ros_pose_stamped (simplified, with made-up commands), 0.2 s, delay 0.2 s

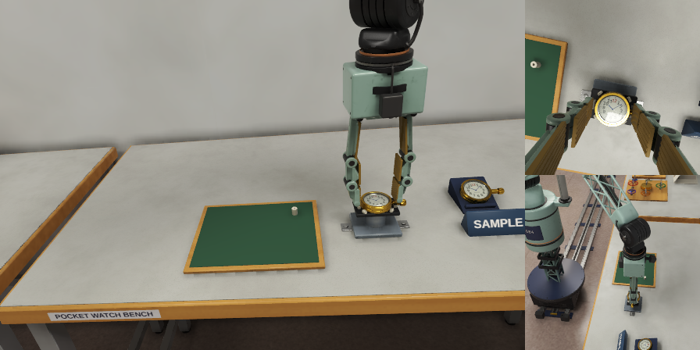R 667 720 87, 0 0 -100, 100 6 0, 66. Camera 515 73 489, -9 87 -48, 99 5 -9
pose: {position: {x: 0.6667, y: 0.7202, z: 0.0865}, orientation: {x: 0.685, y: 0.728, z: 0.000, w: 0.001}}
gripper: {position: 0.0663}

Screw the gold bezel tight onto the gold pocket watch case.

pose: {position: {x: 0.6670, y: 0.7201, z: 0.0864}, orientation: {x: 0.403, y: 0.915, z: -0.001, w: -0.002}}
